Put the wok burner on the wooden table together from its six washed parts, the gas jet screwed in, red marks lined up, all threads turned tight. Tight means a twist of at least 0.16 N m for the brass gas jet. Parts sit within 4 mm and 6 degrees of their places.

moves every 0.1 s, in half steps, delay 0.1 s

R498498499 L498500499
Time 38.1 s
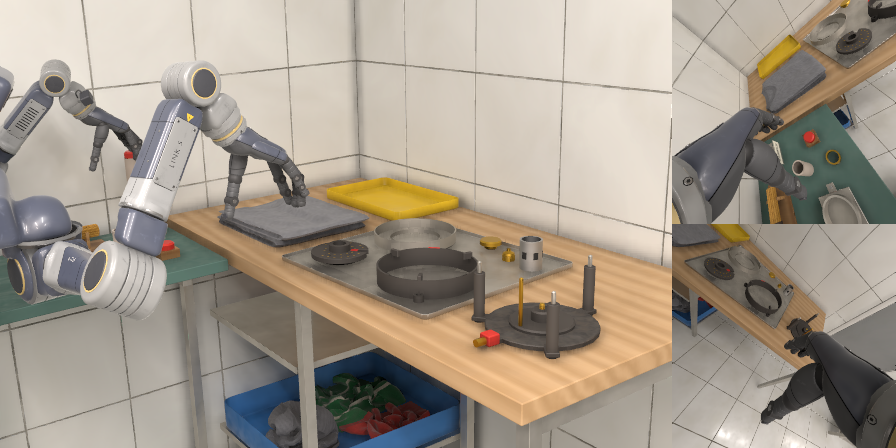C516 R467590583500600500580500559096t515488623i521606624m504606625r487607622l472604602e423600526 L369603743500600500420500441096t515512623i521394624m504394625r487393622l472396602e291604739

R498496499 L498496499
R498488499e500488500 L498488499e500488500
R498476501e500478500 L498476499e500476500
R498466499e500468500 L498466499e500468500
R498458499e502460501 L498458501e502460501
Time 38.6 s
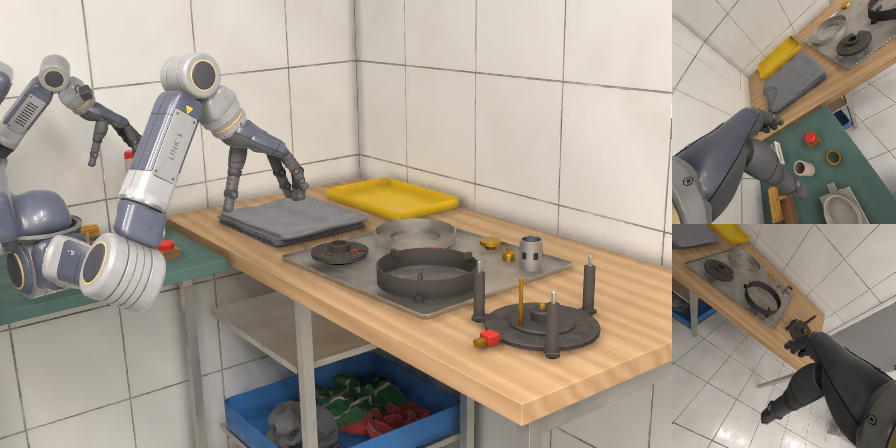C516 R467586583500600500580500559096t515488623i521606624m504606625r487607622l472604602e423597526 L369599743500600500420500441096t515512623i521394624m504394625r487393622l472396602e291601739

R498448499e503452503 L498448501e504452501
R498450501e503452503 L498450499e502454501
R498454501e501454502 L498454499e502456499
R498460499e500462500 L499460498e502462499
R498464499e500466500 L499464498e502464499
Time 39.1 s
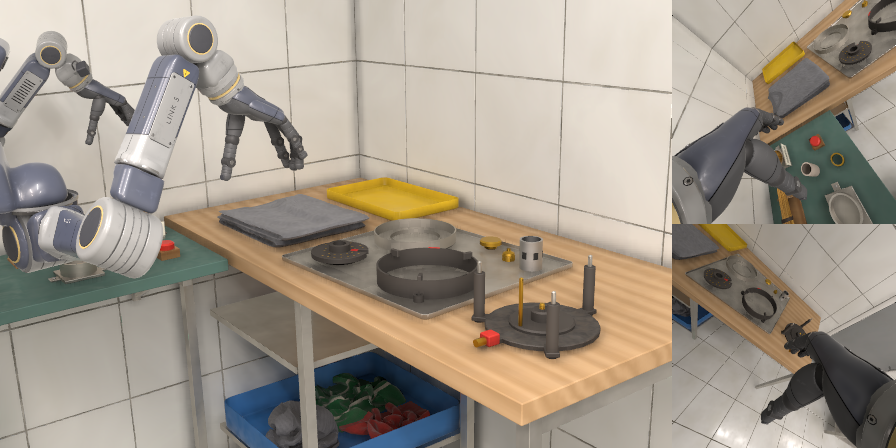C516 R467573583500600500581500559096t515488623i521606624m504606625r487607622l472604602e423584527 L369586743500600500420500440096t515512623i521394624m504394625r487393622l472396602e291589739

R498468499e502468499 L498468499e500468500
R498464499e502464499 L498464501e500464500
R498458499e500460500 L498458499e500460500
R498460499e501460502 L498460499e500462500
R498462499e501464502 L498464499e500466500
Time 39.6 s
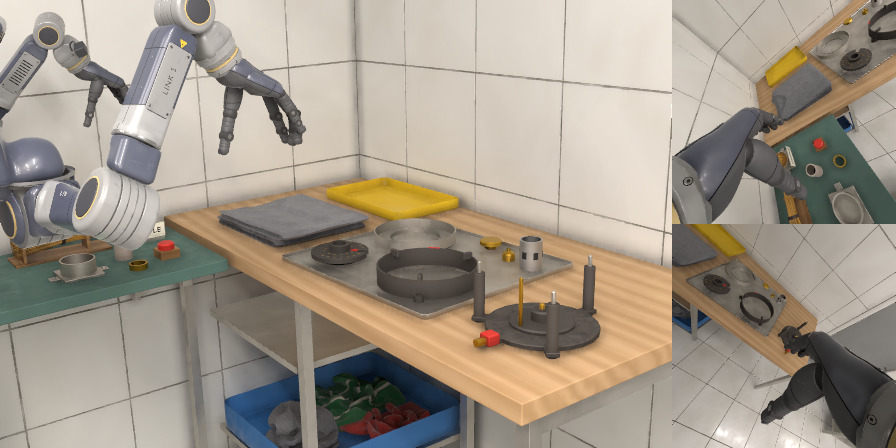C516 R467563582500600500580500559096t515488623i521606624m504606625r487607622l472604602e423574526 L369576743500600500420500441096t515512623i521394624m504394625r487393622l472396602e291578739

R498468501e502468501 L498468501e501468502
R498464501e502466499 L498464501e501466502
R498458499e500458500 L498458499e500460500
R498458499e500460500 L498458499e500460500
R498460499e500462500 L498460499e500462500
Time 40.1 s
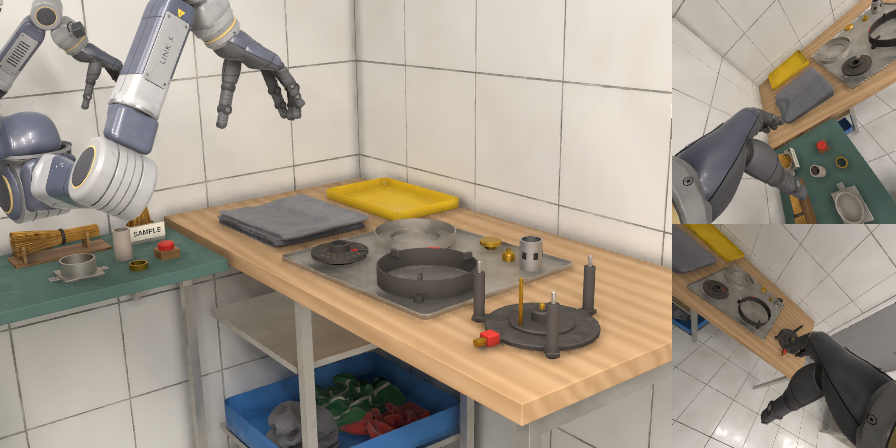C516 R467553583500600500580500559096t515488623i521606624m504606625r487607622l472604602e423564527 L369566743500600500420500441096t515512623i521394624m504394625r487393622l472396602e291568739

R498462499e500464500 L498462499e500464500
R498466499e500466500 L498466499e500466500
R498466499e502466499 L498466499e500466500
R498468499e501466498 L498468499e498466501
R498474499e499472498 L498474499e498472501
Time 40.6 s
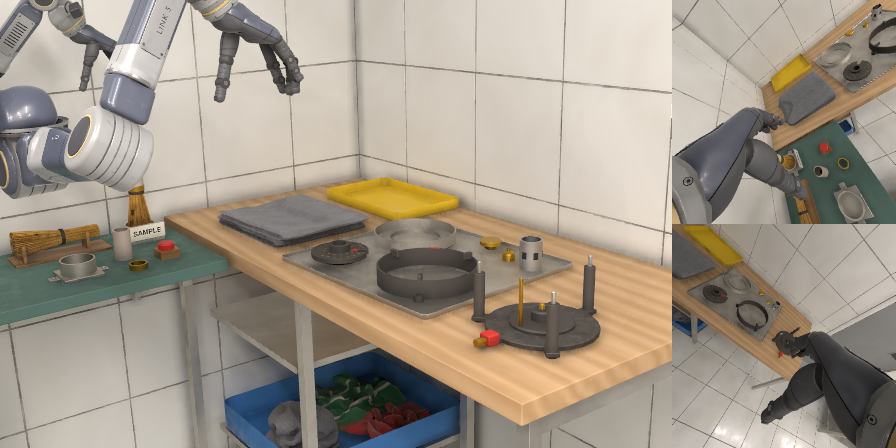C516 R467543583500600500580500559096t515488623i521606624m504606625r487607622l472604602e423554526 L369556743500600500420500441096t515512623i521394624m504394625r487393622l472396602e291558739

R498486499e499486498 L498486499e498486501
hold
hold
hold
hold
hold
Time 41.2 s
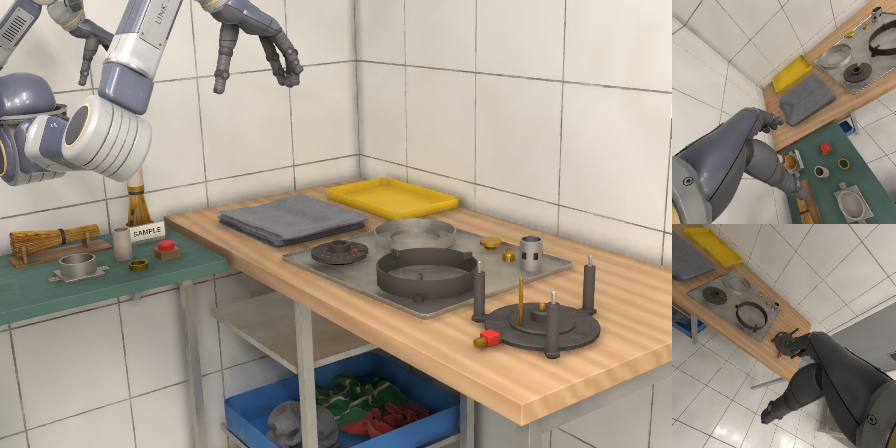C516 R467540583500600500580500559096t515488623i521606624m504606625r487607622l472604602e423550526 L369554743500600500420500441096t515512623i521394624m504394625r487393622l472396602e291554739

Le512510505
Le530526512
Le546538516
Le545530512
hold
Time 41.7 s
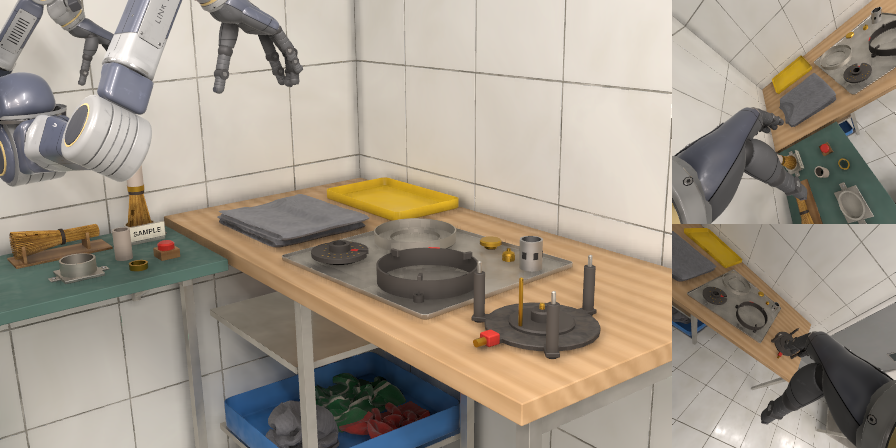C516 R467540583500600500581500559096t515488623i521606624m504606625r487607622l472604602e423550526 L369554743500600500420500441096t515512623i521394624m504394625r487393622l472396602e297559741

hold
L496498499
hold
hold
hold
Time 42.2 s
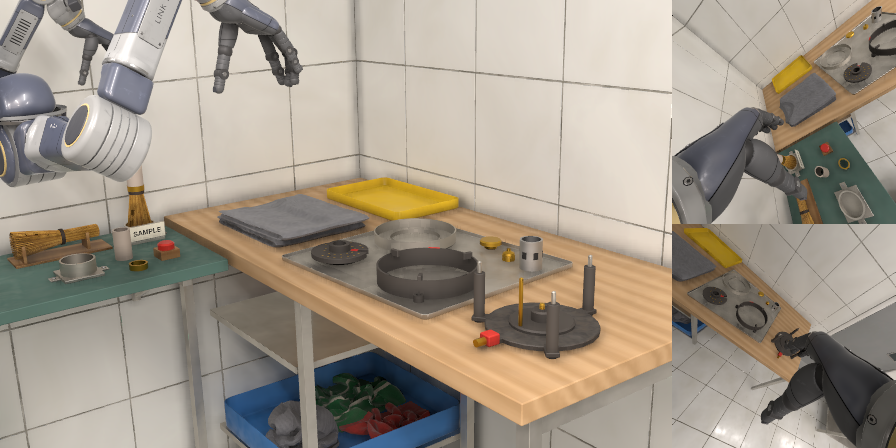C516 R467540582500600500580500559096t515488623i521606624m504606625r487607622l472604602e423550526 L369553743500600500420500441096t515512623i521394624m504394625r487393622l472396602e299561742

B505501495
B514502488
B523502480
B531503473
B539504466
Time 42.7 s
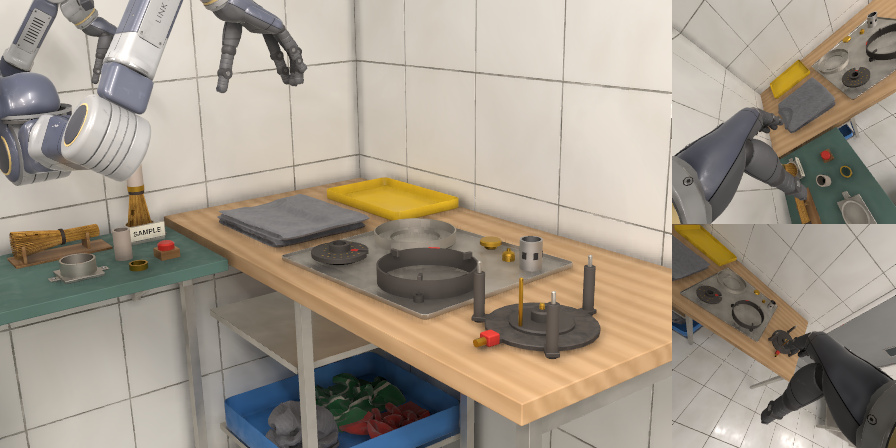C516 R470540581500600500583500556096t515488623i521606624m504606625r487607622l472604602e424550527 L379553745500600500417500444096t515512623i521394624m504394625r487393622l472396602e307561746

B545504461
B550504457
B553504453
B556504450
B557504450
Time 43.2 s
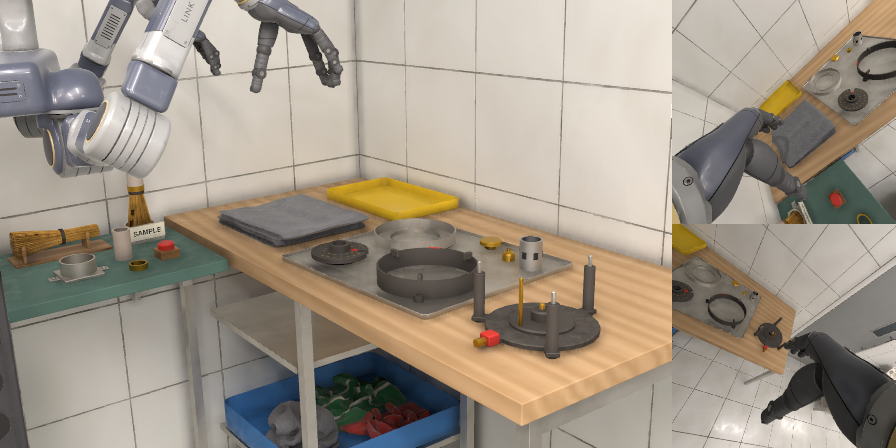C516 R484540576500600500591500542096t515488623i521606624m504606625r487607622l472604602e429550529 L421554753500600500409500458096t515512623i521394624m504394625r487393622l472396602e348561764

B557505450
B555505452
B552504455
B547503459
B541503464
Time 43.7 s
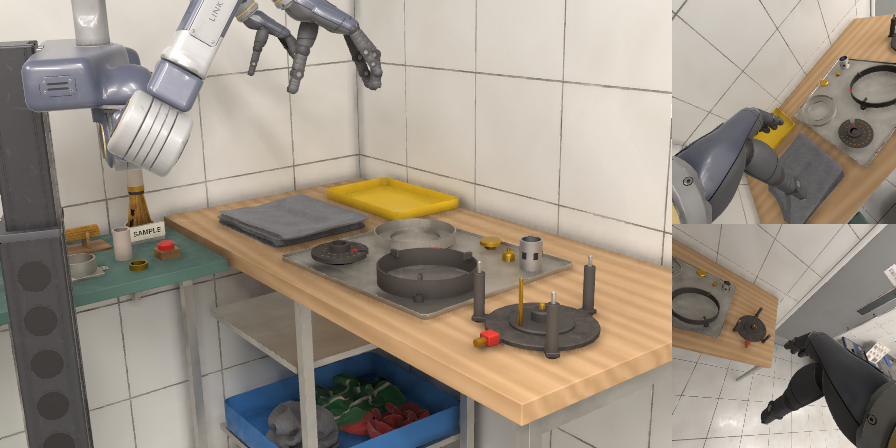C516 R499540567500600500597500524096t515488623i521606624m504606625r487607622l472604602e436550531 L469554753500600500403500476096t515512623i521394624m504394625r487393622l472396602e399561777

B534504470
B526503476
B517502484
B509501492
hold
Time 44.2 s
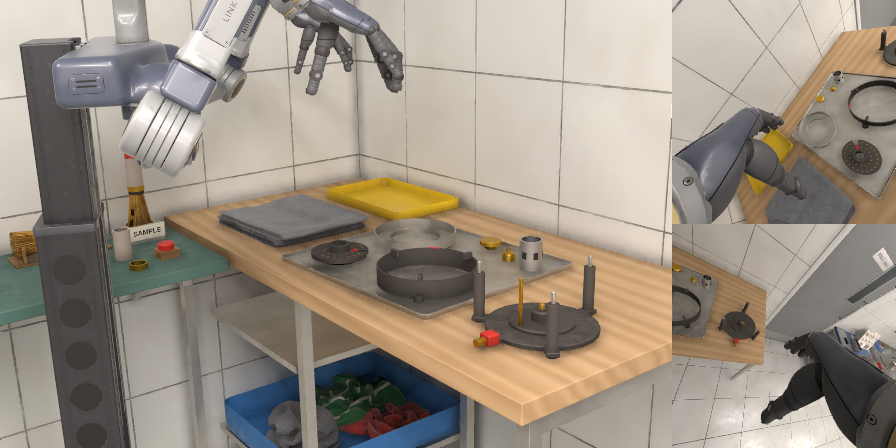C516 R505540561500600500599500515096t515488623i521606624m504606625r487607622l472604602e439550531 L493554749499600500401499485096t515512623i521394624m504394625r487393622l472396602e429561780

hold
hold
hold
hold
hold
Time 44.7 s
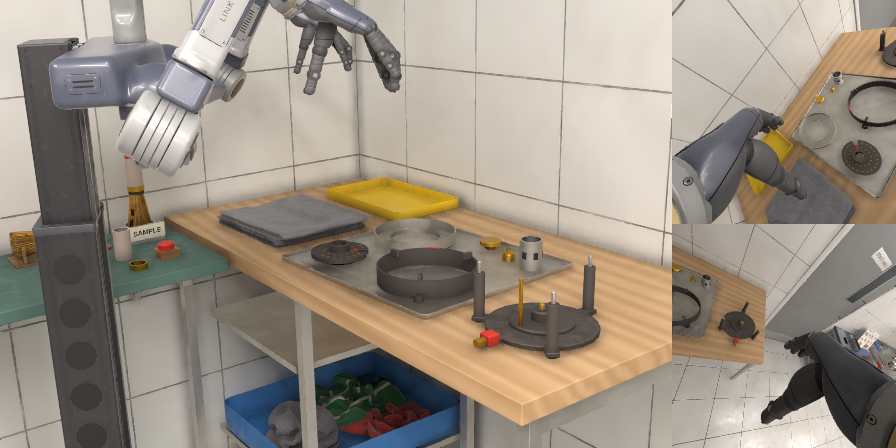C516 R505540561500600500599500515096t515488623i521606624m504606625r487607622l472604602e439550531 L492553748500600500401500485096t515512623i521394624m504394625r487393622l472396602e430561780

hold
hold
hold
L498502501t500499500i500501500m500501500r500501500l500501500
L505516503500502500500t500491501i500509501m500509500r500509500l500507504e488504503
